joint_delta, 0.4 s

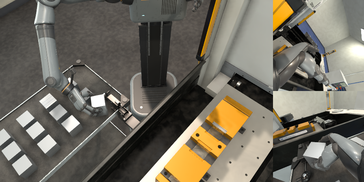R joints 98 84 -136 87 -158 -43 -55, 520 -316 1017, -15 73 -67, 98 19 -2, 57, tips 17 11 124, 27 85 125, 6 85 124, -13 40 59. L joints 11 136 69 142 -90 83 19, 335 65 1457, 85 -53 6, -53 -82 21, 96, tips 17 13 122, 29 -106 124, 6 -107 125, -18 -107 121. Torso joints 760. Camera 1063 -92 1987, -53 -3 -85, 2 100 -5

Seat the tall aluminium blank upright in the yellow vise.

R537516483519481504521485t502532493i499484498m500485497r500501498 L502496502502502503499500
